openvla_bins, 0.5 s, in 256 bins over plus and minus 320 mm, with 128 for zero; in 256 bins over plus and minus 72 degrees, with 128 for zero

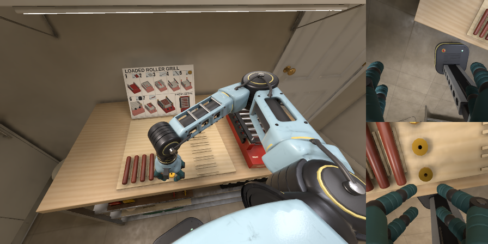R -47 197 465, 0 70 72, 100 3 -2, 25, tips 19 -21 131, 19 21 131, -19 21 131, -19 -21 131. L -440 103 134, 0 70 72, 88 -34 33, 112, tips 19 66 131, 19 -66 131, -19 -66 131, -19 66 131. Base. Head -28 46. Camera 556, 0 -70 -72

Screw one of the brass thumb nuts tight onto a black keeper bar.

127 140 142 129 128 128 85 128 125 128 128 131 128 128 130 128 128 126 128 128 128 128 128 128 128 255 128 128 128 128 128 128 128 128 128 128 128 128 128 128 128 128 128
